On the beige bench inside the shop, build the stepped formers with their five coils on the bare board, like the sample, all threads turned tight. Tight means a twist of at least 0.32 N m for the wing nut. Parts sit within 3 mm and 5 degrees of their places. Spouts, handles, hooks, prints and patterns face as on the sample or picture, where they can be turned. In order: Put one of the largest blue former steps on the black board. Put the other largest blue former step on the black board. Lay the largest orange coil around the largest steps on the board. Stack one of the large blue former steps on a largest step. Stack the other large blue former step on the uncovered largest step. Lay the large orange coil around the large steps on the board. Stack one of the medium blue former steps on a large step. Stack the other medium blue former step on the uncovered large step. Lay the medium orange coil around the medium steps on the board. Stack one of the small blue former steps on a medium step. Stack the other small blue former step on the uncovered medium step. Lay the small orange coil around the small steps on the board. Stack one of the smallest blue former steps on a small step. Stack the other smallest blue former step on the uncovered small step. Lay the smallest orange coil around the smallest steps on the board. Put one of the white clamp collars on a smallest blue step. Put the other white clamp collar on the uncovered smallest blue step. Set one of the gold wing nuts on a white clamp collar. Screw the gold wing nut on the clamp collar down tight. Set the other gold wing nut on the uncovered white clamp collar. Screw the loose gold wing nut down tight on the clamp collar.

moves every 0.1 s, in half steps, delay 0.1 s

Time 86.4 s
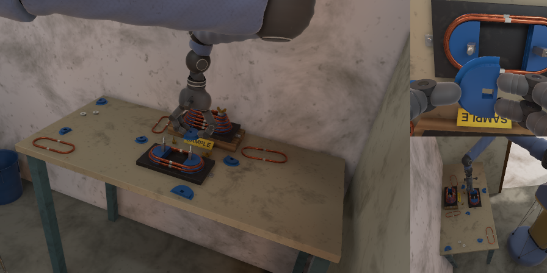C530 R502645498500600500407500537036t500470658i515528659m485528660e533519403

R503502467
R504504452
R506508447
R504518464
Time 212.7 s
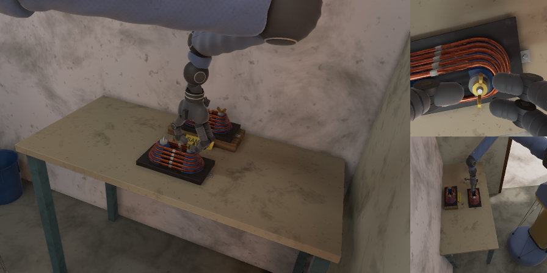C530 R501652488500600500580500440027t500473658i515523660m485523660e534519396

R497498499t500503499i500497500m500497500
Rt500501501i500500501m500501501
Ri500501501
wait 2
Rt500505500i500495500m500495500
hold
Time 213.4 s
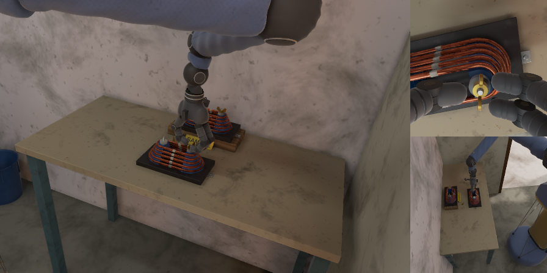C530 R501652488500600500580500439023t500476659i515522660m485522660e534519397

Ri500495500m500495500
Rt500503500i500495500m500495500
Rt500503500i500495500m500495500
Rt500503500i500495500m500495500
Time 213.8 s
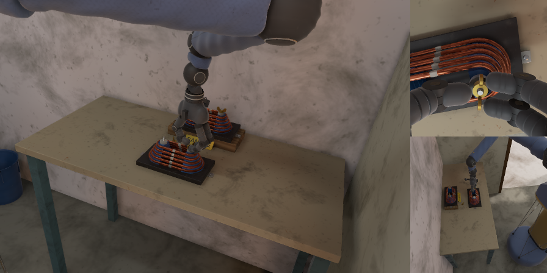C530 R501652488500600500580500439011t500482659i515516660m485516660e534519397

Rt500504500i500495500m500495500
Rt500504500i500495500m500500501
Rt500501499i500498499m500498499
Rt500507494i500493495m500493495
Rt500513490i500488492m500487492
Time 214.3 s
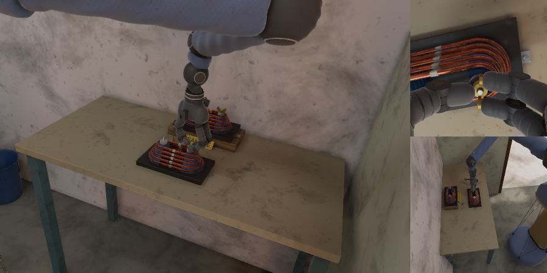C530 R501652488500600500579500439005t500484659i515512661m485513660e534519396

Rt500515490i500486491m500486492
R499496498500514500500t500516491i500486492m500486493
R499496498500544500500
R499496498500570500500t500516490i500486492
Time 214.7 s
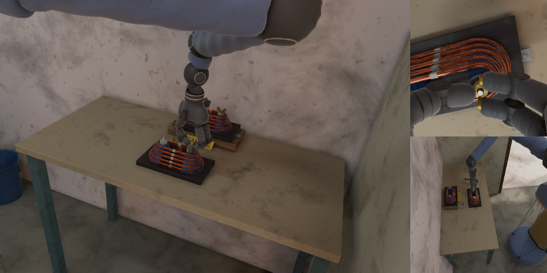C530 R501652488500600500574500432003t500485658i515511660m485511660e534519396

R499496498500584500500m500486492
R498496496499590498500
R498496496499594498500
R498496496500594500500
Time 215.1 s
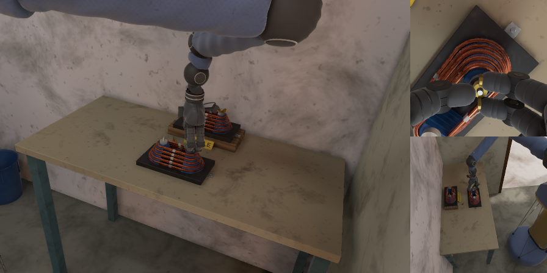C530 R501652488500600500518500402003t500485658i515511660m485511660e534519396

R498496496500594500500
R498496496498590501500
R498496496498574501500
R497496495498556501500
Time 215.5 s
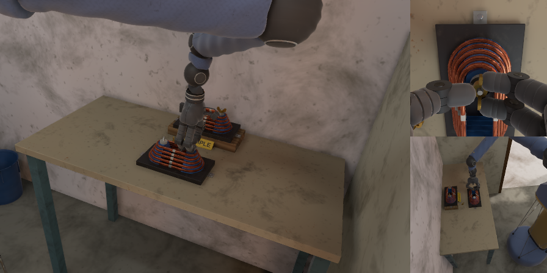C530 R502652488500600501457501410003t500485658i515511660m485511660e534520396

R497496495500530500500
hold
hold
R495496496498530501500
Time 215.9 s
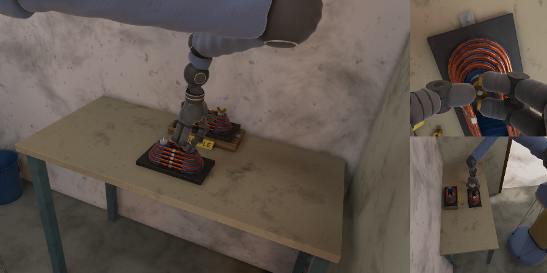C530 R502652488500600501435501424003t500485658i515511660m485511660e534520395

R497498495498562501500
R497498495498580501500
R497496495499590503500e501496506
R495496496499594503500
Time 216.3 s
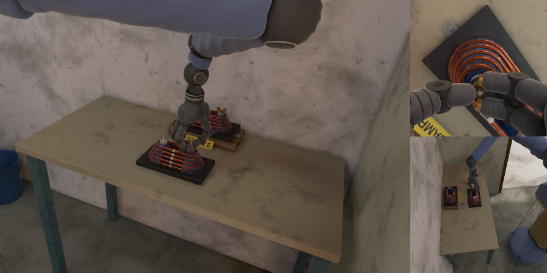C530 R502652488501600501411501455003t500485658i515511660m485511660e534520395

R495498496499598503500
R495498496501594502500
R494496494501592502500
R495496496499582503500
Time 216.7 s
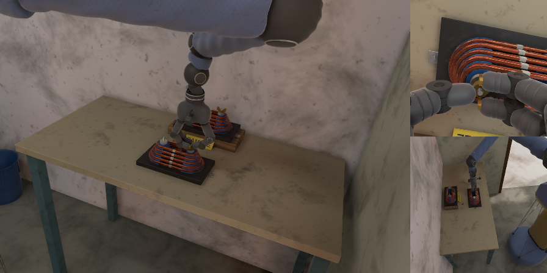C530 R502652488501600500403501524003t500485658i515511660m485511660e534519396

R494498497499564503500
R494496497501540502500
hold
R494498497500502500500
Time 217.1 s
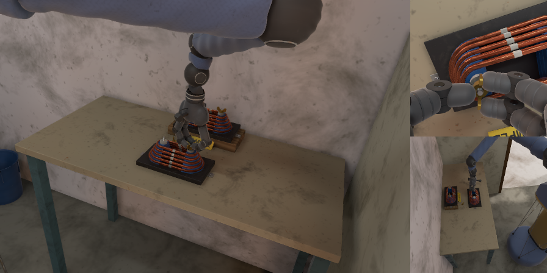C530 R502652488500600500426500567003t500485658i515511660m485511660e534520396

hold
hold
R494496497501518502500
R494496497503548501500
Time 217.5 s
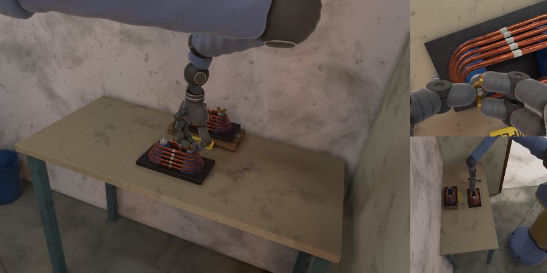C530 R502652488501600499429501570003t500485658i515511660m485511660e534520396

R494498497503570501500
R494496497501582502500
R494496497501588502500
R494498497503590501500
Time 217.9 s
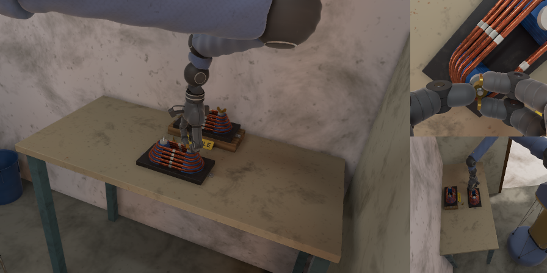C530 R502652488500600499476501597003t500485658i515511660m485511660e534520396

R495498498503590501500
R495496498503590501500e501496502
R495496498503590501500
R495498498502590499500
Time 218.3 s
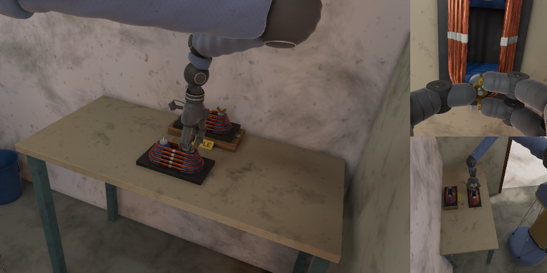C530 R502652487500600499543501590003t500485658i515511660m485511660e534520396

R495498498502578499500
R495498498503562501500t500516490i500489493m500481489
R495498498503538501500
R496498497502516499500
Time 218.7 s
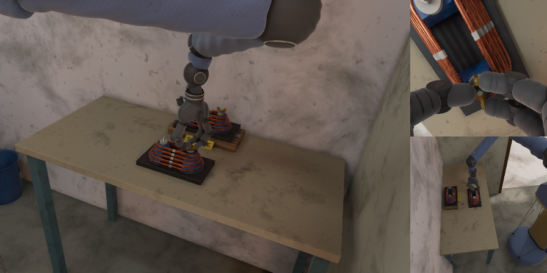C530 R501652488500600500582500557004t500485658i515508659m485516661e534520396

hold
hold
R496490497502482499500t500510494i500494496m500485493
R497480499502460499500t500503499i500498499m500496499
